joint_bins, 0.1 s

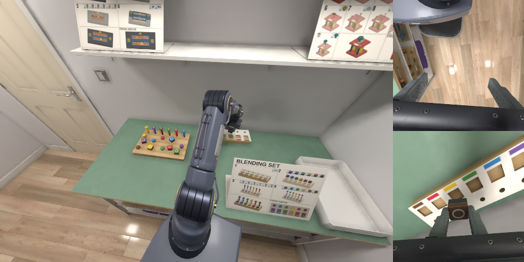R joints 81 35 -18 72 16 39 -4, 32 -790 939, -4 -27 -96, 99 -15 0, 33. L joints -7 -8 7 127 -20 67 23, 278 208 1109, 0 0 -100, 0 100 0, 110. Torso joints 590. Base. Head -67 46. Camera 2 -76 1606, 27 -64 -72, -92 -39 0

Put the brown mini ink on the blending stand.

145 136 139 113 133 135 103 50 128 128 128 128 128 128 128 255 128 128 128 128 128 128
